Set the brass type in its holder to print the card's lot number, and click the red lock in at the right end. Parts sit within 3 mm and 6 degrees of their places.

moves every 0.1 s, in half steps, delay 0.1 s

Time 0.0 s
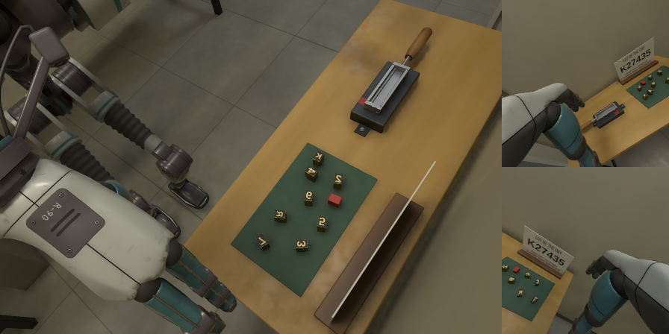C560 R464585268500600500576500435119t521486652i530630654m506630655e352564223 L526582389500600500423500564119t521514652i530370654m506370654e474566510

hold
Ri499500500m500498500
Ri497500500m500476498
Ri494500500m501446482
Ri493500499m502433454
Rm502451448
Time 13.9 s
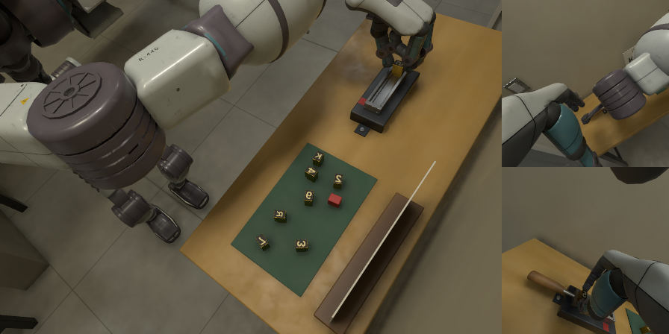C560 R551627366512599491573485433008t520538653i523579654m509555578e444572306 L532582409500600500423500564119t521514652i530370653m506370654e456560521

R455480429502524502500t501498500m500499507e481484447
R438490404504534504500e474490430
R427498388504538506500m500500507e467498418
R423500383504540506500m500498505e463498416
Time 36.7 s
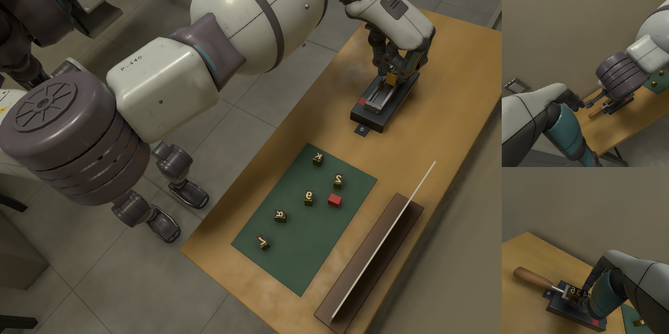C560 R548626360505600498572495430005t521541653i524576654m509555578e442569300 L532582409500600500423500564119t521514652i530372654m506370654e456559521

R500504502
hold
hold
hold
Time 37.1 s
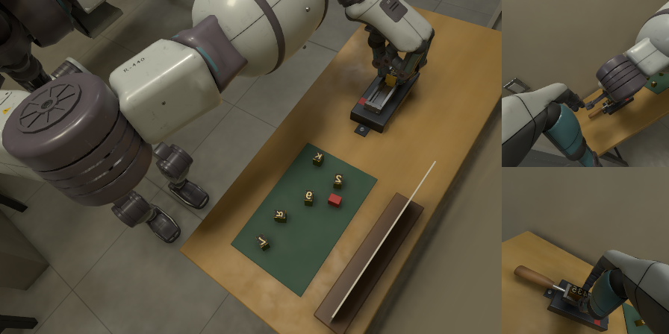C560 R548628360505600498572495430005t521541653i524576654m509555578e442570300 L532582409500600500423500564119t521514652i530372654m506370654e456559521

R500500500t501506498i501494498
Rt501500500i500499500
Rt500499500i500501500
hold
Rt500499500i500501500
R498496498t500499500
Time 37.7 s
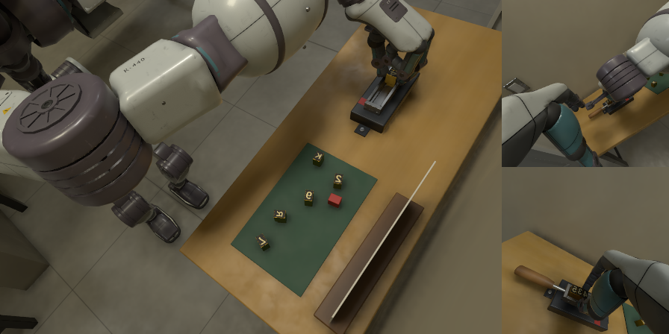C560 R548628360505600498572495430007t521539653i524577655m509555578e442570300 L532582409500600500423500564119t521514652i530372654m506370654e456559521

R496482494t500497500i499503500
R489470487500502500500e491478487
R466470464500506502500i500502500m500500502e482472463
R442478437500512502500t501498500m500499506e468478432
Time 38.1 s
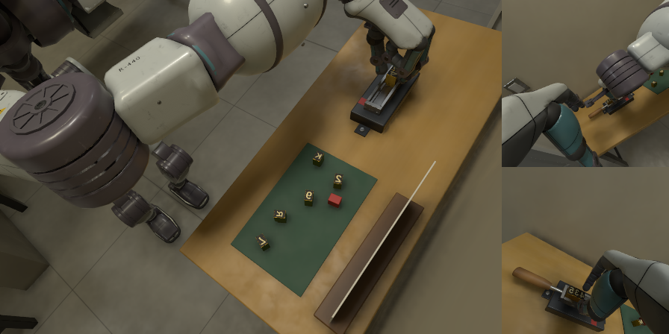C560 R547624359505600498571495430011t521537653i523580655m509555578e441568298 L532582409500600500423500564119t521514652i530372654m506370654e456559521

R420488413502514502500i500501500e454484403
R410494399502516502500m500499509e443488393
R401500392500518502500e437492394
R401500394500518502500m500501505e432494398
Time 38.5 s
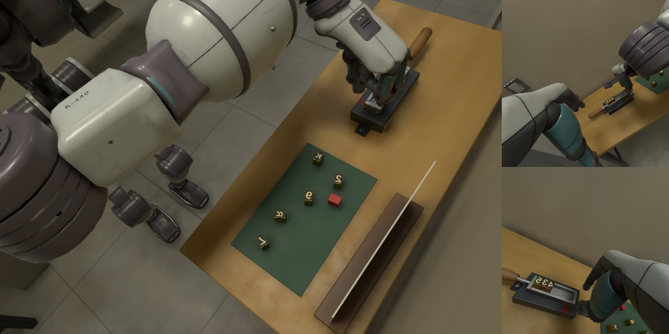C560 R532621343505600498565495424013t521535653i523581655m509554585e432564280 L532583409500600500424500564119t521514652i530372654m506370654e456559521

R401502394500518504500m500500503e426496402
R401504394500518504500m500500503e424500409
R401510394498518504500e418502411
R401514394498518504500t500499501m500500502e415494419
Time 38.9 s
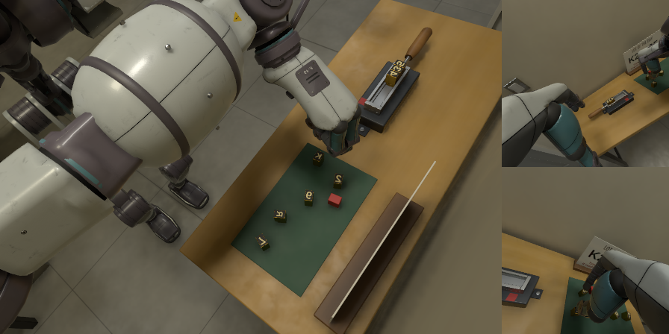C560 R511621321505600498555495416013t522535653i523582655m509554591e417563259 L532582409500600500423500564119t521514652i530372654m506370654e456559521

R403520396500518504500e405470426
R408520402500516504500e408472436
R419520415500514504500e418490445
R436518432500512504500e435506456
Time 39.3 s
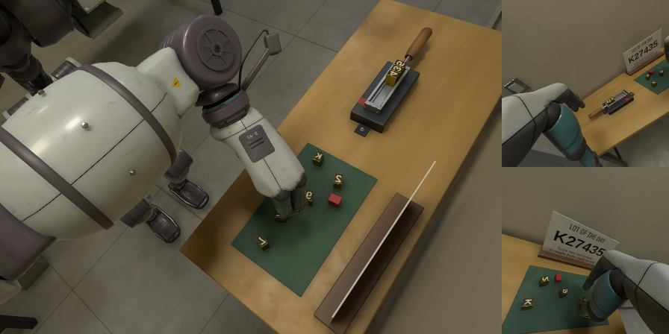C560 R491625300504600497544496410014t521534654i523582655m509554593e398560243 L532582409500600500424500564119t521514652i530372654m506370654e456559521

R455516453500510504500e456508471
R472510472e473502484
R489502487e488500493
hold
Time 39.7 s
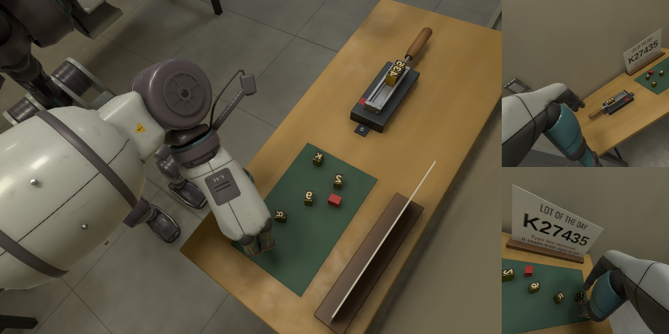C560 R481628289502600498538497408014t521534654i523582655m509554593e387560236 L532582409500600500423500564119t521514652i530372654m506370654e456559521

hold
hold
hold
hold
R506510494500504500500
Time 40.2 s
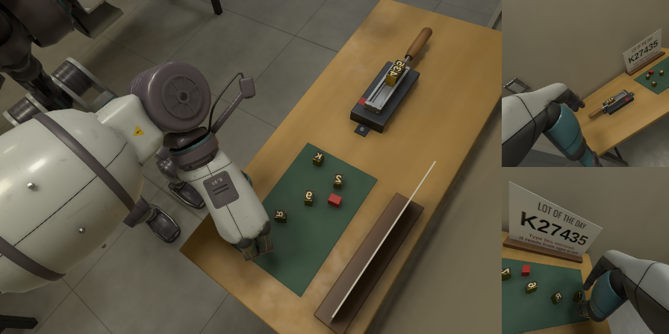C560 R480628289502600497538497408014t521534654i523582655m509554593e387561236 L532582409500600500423500564119t521514652i530372654m506370654e456559521

R509518487500508500500
R507528490
R504528496t500503500i500499500
R500526500t500506499i500496500
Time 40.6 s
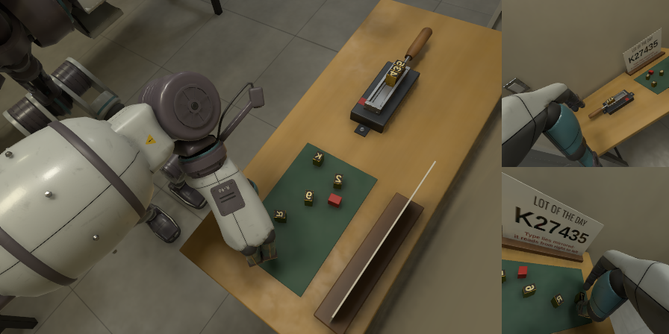C560 R482632287501600497535497406014t521534654i523582655m509554593e388563236 L532582409500600500423500564119t521514652i530372654m506370654e456559521

R500518500t500506499
R500510500t500505500i501495500
Rt500503500i501495500
Rt500500499i500498500
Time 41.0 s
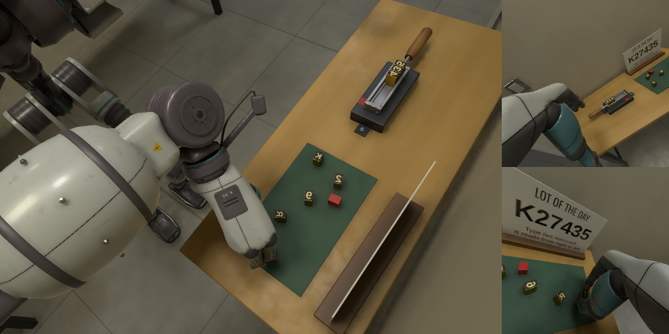C560 R482635287501600497535497406006t521540653i524578655m509554593e388566236 L532582409500600500423500564119t521514652i530372654m506370654e456559521

Rt501505498i501494498m500500498
Rt501511497i501489496m500499496
Rt501513497i502488496
R500498500t501513496m500500496
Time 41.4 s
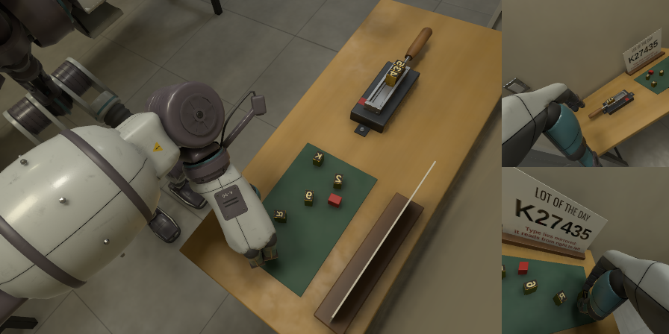C560 R482636287501600497535497406004t522540653i524576654m509553590e388566236 L532582409500600500423500564119t521514652i530372654m506370654e456559521

R500490500t501513496i502488496m500500496e498488502
R502478502m500500496e500484504
R507464510m500500496e507478510
R517458521500498500500e515474515
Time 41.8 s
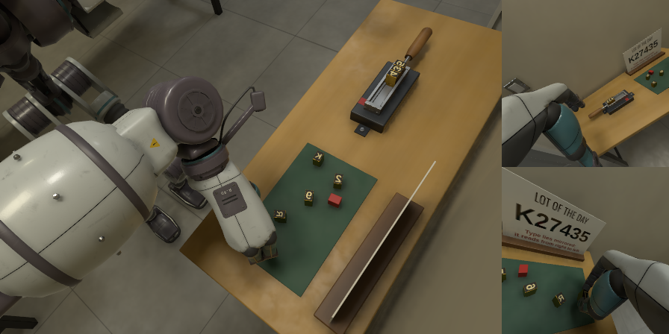C560 R482633287502600497535497406004t521541652i524576654m509553586e388564236 L532582409500600500423500564119t521514652i530372654m506370654e456559521

R541456544500492500500m500500496e538474530
R562456568500488500500e563476548
R580460587500484500500e578478561
R586470597500482500500m500501498e582484569
